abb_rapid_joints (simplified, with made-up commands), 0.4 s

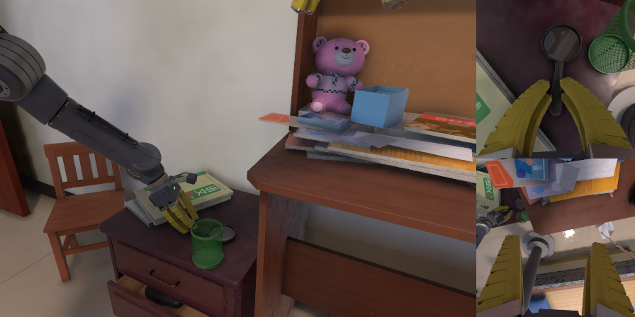R joints 90 33 -95 88 122 -102 86, 651 -187 579, 0 0 -100, 3 -100 0, 110. L joints 30 11 -53 26 88 -28 -53, 595 184 24, 37 -34 -86, -68 -74 1, 17. Camera 218 -428 538, 63 68 -39, 74 -68 1
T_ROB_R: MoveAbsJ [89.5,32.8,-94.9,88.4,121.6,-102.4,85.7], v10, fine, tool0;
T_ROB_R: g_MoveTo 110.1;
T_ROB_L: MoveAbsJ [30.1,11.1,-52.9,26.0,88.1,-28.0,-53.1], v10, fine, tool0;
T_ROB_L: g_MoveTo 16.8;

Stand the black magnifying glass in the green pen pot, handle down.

T_ROB_R: MoveAbsJ [89.5,32.8,-94.9,88.3,121.6,-102.3,85.6], v10, fine, tool0;
T_ROB_L: MoveAbsJ [29.6,11.8,-54.9,27.9,84.5,-26.2,-47.2], v20, fine, tool0;
T_ROB_L: g_MoveTo 7.0;
